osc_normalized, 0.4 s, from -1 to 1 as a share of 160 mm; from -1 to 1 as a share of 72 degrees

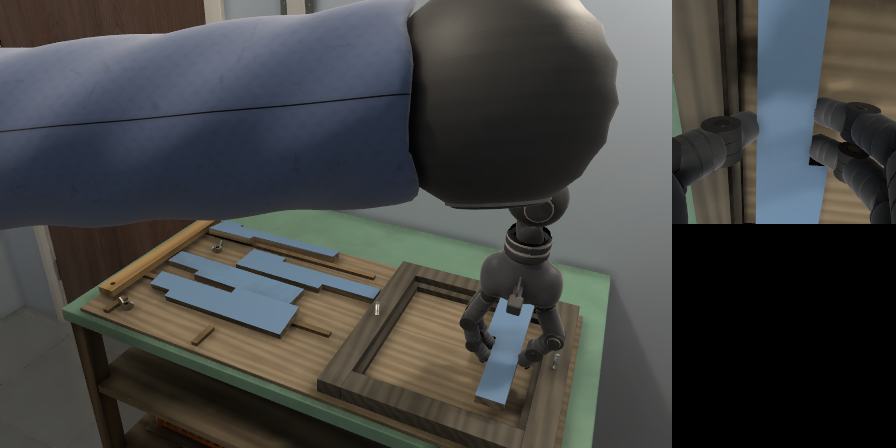R 799 -551 73, 4 2 -100, -33 94 1, 35, tips 0 -28 176, 15 29 178, -15 29 178. Base. Camera 133 -842 648, 63 62 -47, 71 -70 1

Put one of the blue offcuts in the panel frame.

[0.002, -0.001, -0.106, 0.009, -0.014, 0.000, 0.74, 0.000, -0.007, 0.006, 0.000, 0.000, 0.000, 0.000, 0.000, 0.000, 0.000, 0.000, 0.000]
